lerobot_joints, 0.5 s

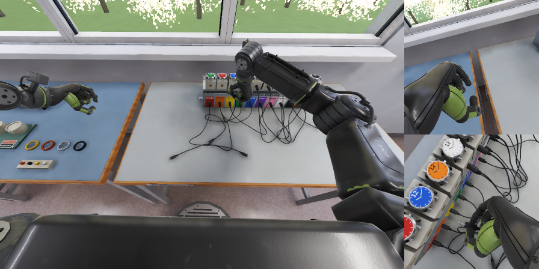R joints 78 27 -72 81 61 -98 145, 595 -128 142, 26 49 -83, 4 -87 -49, 1, tips 18 33 107, 19 55 109, 6 45 62, -10 43 55, -22 42 51. L joints 55 93 -57 107 94 -40 30, 469 416 192, 15 -40 -90, -98 -18 -8, 13, tips 17 -27 107, 17 -67 108, 6 -44 74, -10 -40 66, -21 -39 59. Torso joints 452. Base. Head 1 56. Camera 95 4 559, 56 1 -83, 2 -100 0
{"right_j1.pos": 77.7, "right_j2.pos": 26.6, "right_j3.pos": -71.7, "right_j4.pos": 80.8, "right_j5.pos": 61.3, "right_j6.pos": -97.7, "right_j7.pos": 145.3, "right_grip.pos": 2, "right_thumb_x.pos": 17.9, "right_thumb_y.pos": 33.3, "right_thumb_z.pos": 107.2, "right_index_x.pos": 18.7, "right_index_y.pos": 54.9, "right_index_z.pos": 108.7, "right_middle_x.pos": 6.3, "right_middle_y.pos": 44.6, "right_middle_z.pos": 62.5, "right_ring_x.pos": -10.1, "right_ring_y.pos": 43.4, "right_ring_z.pos": 55.5, "right_little_x.pos": -21.9, "right_little_y.pos": 41.6, "right_little_z.pos": 51.0, "left_j1.pos": 54.6, "left_j2.pos": 93.5, "left_j3.pos": -57.1, "left_j4.pos": 106.7, "left_j5.pos": 94.5, "left_j6.pos": -39.5, "left_j7.pos": 30.1, "left_grip.pos": 13, "left_thumb_x.pos": 17.3, "left_thumb_y.pos": -27.3, "left_thumb_z.pos": 106.5, "left_index_x.pos": 17.3, "left_index_y.pos": -66.6, "left_index_z.pos": 107.6, "left_middle_x.pos": 6.2, "left_middle_y.pos": -43.5, "left_middle_z.pos": 74.0, "left_ring_x.pos": -9.8, "left_ring_y.pos": -40.3, "left_ring_z.pos": 65.7, "left_little_x.pos": -21.0, "left_little_y.pos": -39.1, "left_little_z.pos": 59.4, "t1.pos": 452.0, "forward.pos": 0.0, "left.pos": 0.0, "turn_left.pos": 0.0, "pan.pos": 1.2, "tilt.pos": 55.6}

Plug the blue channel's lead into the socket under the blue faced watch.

{"right_j1.pos": 77.8, "right_j2.pos": 25.1, "right_j3.pos": -71.5, "right_j4.pos": 76.6, "right_j5.pos": 60.8, "right_j6.pos": -96.8, "right_j7.pos": 145.0, "right_grip.pos": 0, "right_thumb_x.pos": 18.7, "right_thumb_y.pos": 42.3, "right_thumb_z.pos": 102.2, "right_index_x.pos": 20.7, "right_index_y.pos": 44.9, "right_index_z.pos": 103.7, "right_middle_x.pos": 6.3, "right_middle_y.pos": 44.7, "right_middle_z.pos": 62.4, "right_ring_x.pos": -10.2, "right_ring_y.pos": 43.7, "right_ring_z.pos": 55.2, "right_little_x.pos": -21.5, "right_little_y.pos": 41.6, "right_little_z.pos": 51.0, "left_j1.pos": 54.6, "left_j2.pos": 93.5, "left_j3.pos": -57.1, "left_j4.pos": 106.7, "left_j5.pos": 94.5, "left_j6.pos": -39.5, "left_j7.pos": 30.1, "left_grip.pos": 13, "left_thumb_x.pos": 16.6, "left_thumb_y.pos": -27.5, "left_thumb_z.pos": 106.5, "left_index_x.pos": 16.9, "left_index_y.pos": -66.7, "left_index_z.pos": 107.6, "left_middle_x.pos": 6.2, "left_middle_y.pos": -43.6, "left_middle_z.pos": 74.3, "left_ring_x.pos": -9.8, "left_ring_y.pos": -40.3, "left_ring_z.pos": 65.8, "left_little_x.pos": -20.9, "left_little_y.pos": -38.7, "left_little_z.pos": 59.3, "t1.pos": 452.1, "forward.pos": -0.2, "left.pos": 0.0, "turn_left.pos": 0.0, "pan.pos": 1.2, "tilt.pos": 55.5}
